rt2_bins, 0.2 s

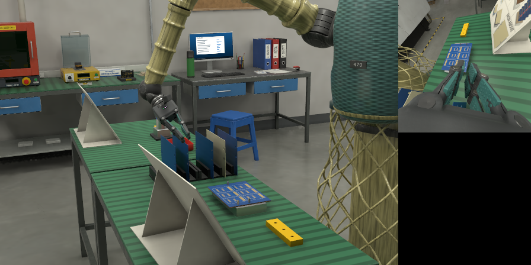R 624 -448 1015, 4 78 -63, 79 -41 -45, 12. Base. Camera 1854 771 1468, -71 -66 -25, -68 74 -2

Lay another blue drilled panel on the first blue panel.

0 114 94 125 115 104 129 227 128 128 128
